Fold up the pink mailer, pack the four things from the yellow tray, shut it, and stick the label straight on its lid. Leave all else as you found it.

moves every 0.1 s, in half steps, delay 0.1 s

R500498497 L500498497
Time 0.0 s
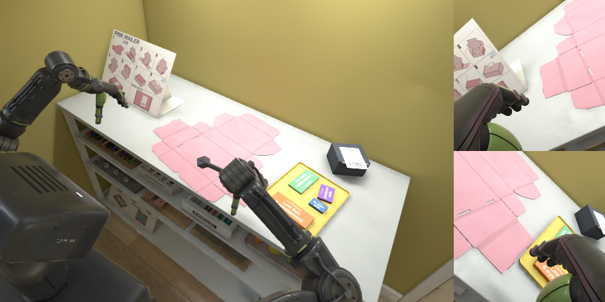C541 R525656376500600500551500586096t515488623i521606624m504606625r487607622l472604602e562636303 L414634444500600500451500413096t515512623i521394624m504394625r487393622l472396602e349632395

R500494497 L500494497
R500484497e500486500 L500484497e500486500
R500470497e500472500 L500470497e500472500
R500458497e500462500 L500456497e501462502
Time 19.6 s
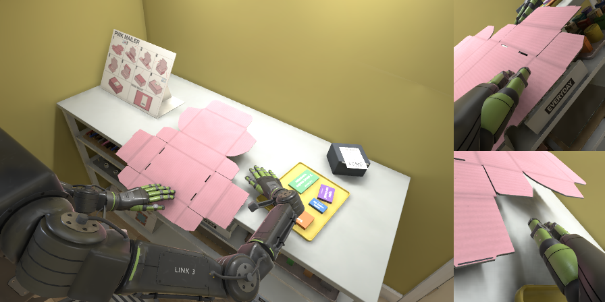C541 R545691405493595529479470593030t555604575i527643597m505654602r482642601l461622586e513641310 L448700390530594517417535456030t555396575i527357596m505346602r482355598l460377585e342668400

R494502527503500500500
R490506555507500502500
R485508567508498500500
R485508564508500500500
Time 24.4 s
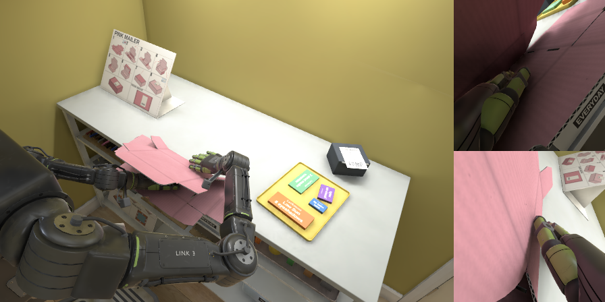C541 R500685418505598519432490572027t552608570i527644597m505654602r483642601l460623585e513638320 L459697410531593517418536456030t555396575i527357597m504347602r482356598l461380589e349664410

Rt508492509 Lr501507507l499497495
Rt508492509 Lr501508508l499497495
Rt509491509 Lm502513513l500501500
R496526498496500487500t509490510 Li501505506r501508508
Ll500498497
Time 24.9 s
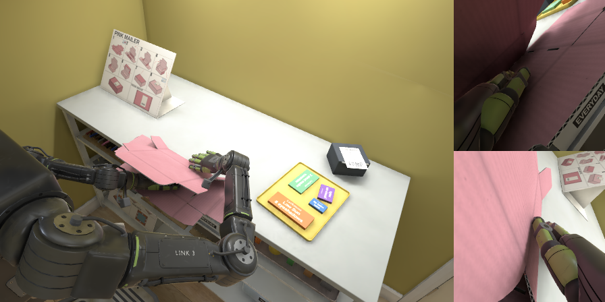C541 R500684418505598519432489572028t553607571i527644597m505654602r483642601l460623585e513638320 L459697410531594517418535456030t555396575i527357597m504346601r482355597l460379588e349664410

Rt510489510r500499500
Rt511489509r500503496 Li501504505l499497495
Rt511489510
Rt510489510 Li500505505
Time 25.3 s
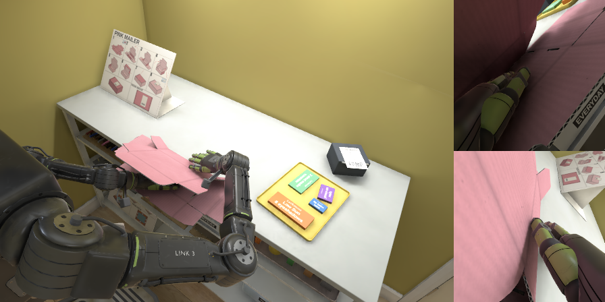C541 R500684418504598519432489573029t554605573i527644597m505654602r483641603l460623585e513638320 L458697410531594517418535456030t555396575i527356597m504346601r483356598l460379587e349664410

Li500508508m502514513l500501501
Rt510489510 Li500507507
Li500503503l500498497
Rt511488509 Li500503503
Rt512488509 Ll500497495
R499530496t512489508 Lr500507508l499497495
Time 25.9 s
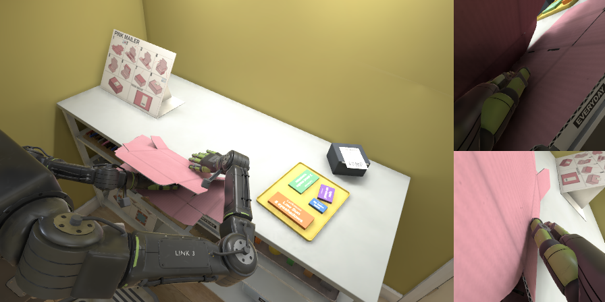C541 R500684418504598519432488573030t554605574i527644597m505654602r483642601l460623585e513638320 L459697410531594517418535456030t555396575i527357597m504347602r483356598l461379588e349664410

Rt513489507 Ll500500499
Lr500507507l500501500
Lr500506507
Ll499497496
Rt513489507 Lr500506506
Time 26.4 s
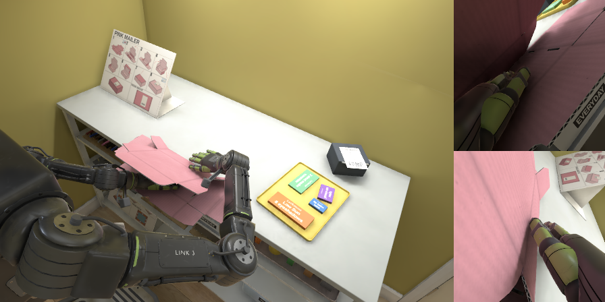C541 R500684419504598519433489573030t555604574i527644597m505654602r483642601l460623585e513638320 L459697410531593517418535456030t555396575i527357597m505346602r483355598l461380589e349664410

Lr500507507l499497495
Li500504503r500506506
Ll500498497
Rt512488508 Li500503503r500505505l500501500
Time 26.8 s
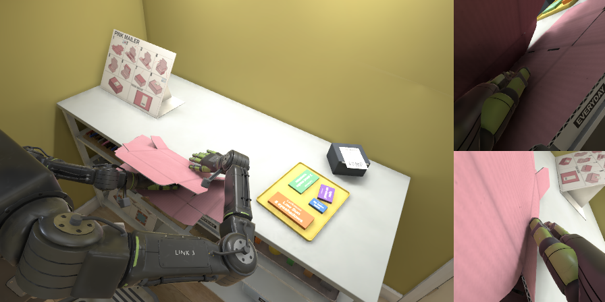C541 R500684419504598519433489573030t555604574i527644597m505654602r483642601l460623585e513638320 L459697410531593518418536456029t555396575i527357597m505347602r483356599l460379587e349664410

Li500504504
Lr500505504
Rt515488507 Li499505505l499497496
Rt508490509 Lr499505503l499496495
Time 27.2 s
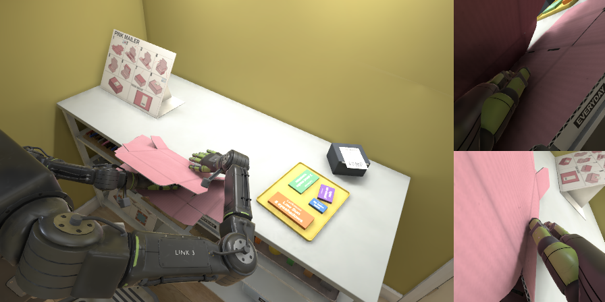C541 R500684419504598519433489573031t555603574i527644597m505654602r483642601l460623585e513638320 L459697410531593518418536456029t555396575i527358597m505347602r483356599l461380589e349664410

Rt512489507r500499500 Li499504505r499504503l499496494
Rt510490508r499503496 Lr499504502l500497496
Rt505493508 Ll500501500
Rt508490509 Li500503504r500504503
